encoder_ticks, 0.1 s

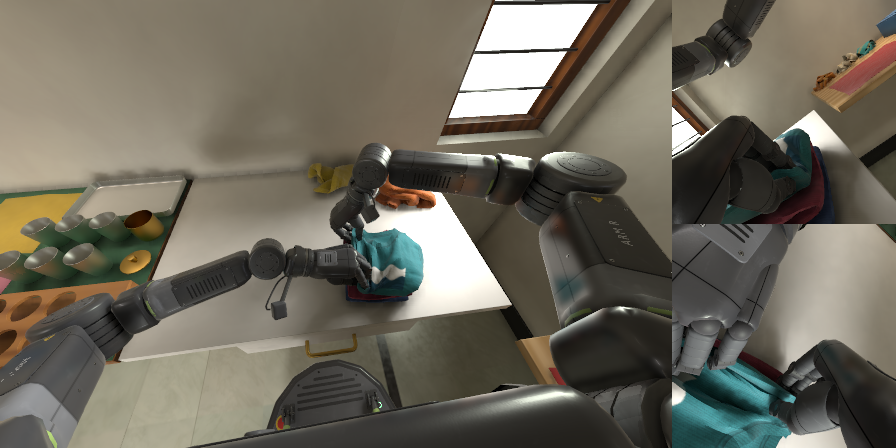R joints 87 36 -94 100 88 -71 -16, 436 -115 890, -7 -39 -92, 16 91 -39, 2, tips 16 37 125, 22 55 126, 3 54 126, -12 48 122, -27 49 109. L joints 51 31 -76 112 94 -30 -43, 307 -106 889, -5 -56 -83, 7 82 -56, 0, tips 12 -38 124, 22 -52 126, 1 -52 127, -13 -48 122, -28 -49 109. Torso joints 292. Base. Head -8 48. Camera 90 -12 1377, 63 -9 -77, -14 -99 1
3041,2456,980,3185,3053,1246,1863,2,16,37,125,22,55,126,3,54,126,-12,48,122,-27,49,109,2626,2403,1185,3321,3120,1704,1562,0,12,-38,124,22,-52,126,1,-52,127,-13,-48,122,-28,-49,109,292,0,0,2048,1956,2594

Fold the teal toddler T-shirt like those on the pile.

3034,2456,989,3182,3059,1261,1857,0,22,82,98,19,29,113,5,41,119,-12,48,122,-28,50,109,2648,2409,1172,3333,3088,1691,1615,0,21,-81,98,18,-24,112,6,-37,118,-13,-47,121,-28,-49,109,292,0,0,2048,1956,2594
